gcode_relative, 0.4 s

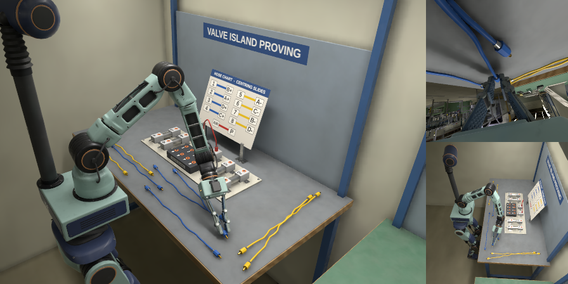R 366 -299 33, -23 -71 -66, 95 -31 0, 15. Base. Camera -257 -981 899, 56 67 -48, 77 -63 2

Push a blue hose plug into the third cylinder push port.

G91 G1 X27.7 Y-10.3 Z65.7 A10.4 B-3.5 C-6.1 S0.0
